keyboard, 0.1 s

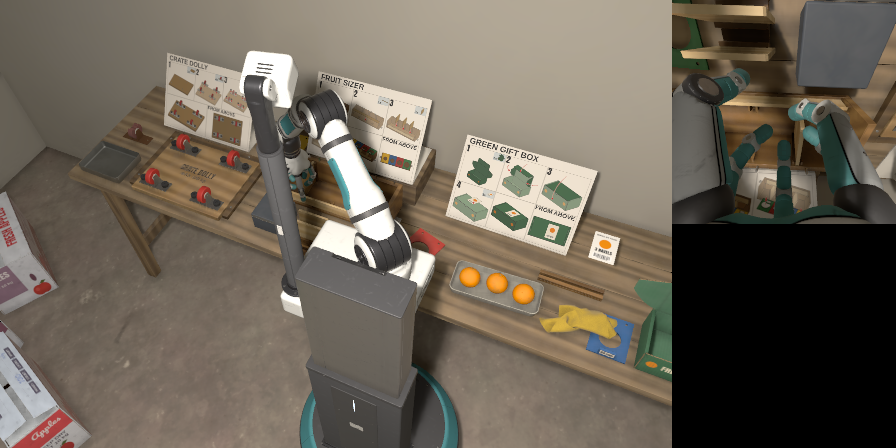R -223 1488 1368, 5 100 3, -20 -2 98, 74, tips 0 -70 147, 21 -7 147, 19 26 147, -19 26 147, -21 -7 146. Base. Camera 1653, -5 78 62, 100 7 0

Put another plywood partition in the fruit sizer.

> d2 s11 q4
